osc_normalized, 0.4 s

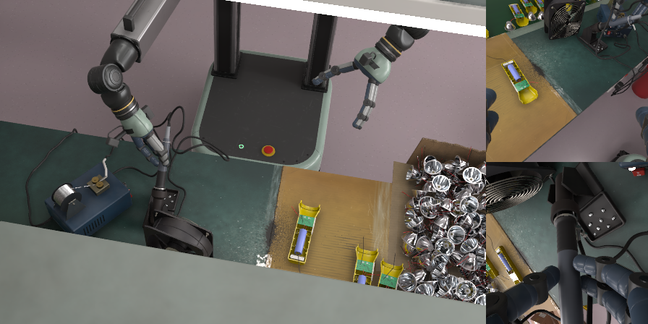R 748 -161 143, 21 51 -83, -53 -65 -54, 13, tips 0 -14 145, 12 14 144, -12 17 146. L 583 233 261, 52 -56 -65, -67 -73 9, 126, tips 0 75 145, 12 -74 147, -12 -74 147. Camera 1674 166 1501, -57 -8 -81, -18 98 3

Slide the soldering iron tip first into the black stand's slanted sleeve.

[0.022, -0.001, -0.022, 0.000, 0.000, 0.000, 1.00, 0.000, 0.000, 0.000, 0.000, 0.000, 0.000, 0.000, 0.000, 0.000, 0.000, 0.000, 0.000, 0.000, 0.000, 0.000, -1.00, 0.000, 0.000, 0.000, 0.000, 0.000, 0.000, 0.000, 0.000, 0.000]
